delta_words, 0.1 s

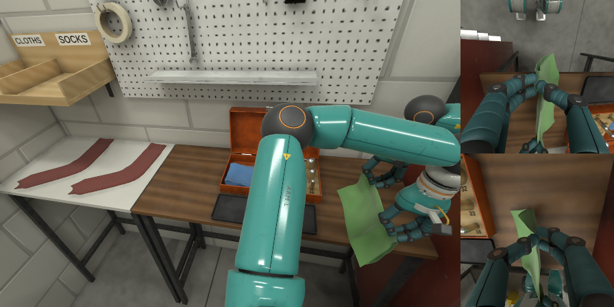R 381 503 489, -12 99 9, 97 14 -22, 0, tips 0 -5 143, 12 6 145, -12 7 145. L 348 504 323, -13 99 2, -96 -13 23, 0, tips 0 6 143, 12 -7 145, -12 -6 145. Base. Camera 596, -4 61 79, 100 7 0

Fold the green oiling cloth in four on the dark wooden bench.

R right 20 down 19 near 4 tipleft 1t500514493i500488494m500489495 L right 19 down 18 near 4 tipaway 1 tipleft 1t500489494i500510496m500511495 B500500500
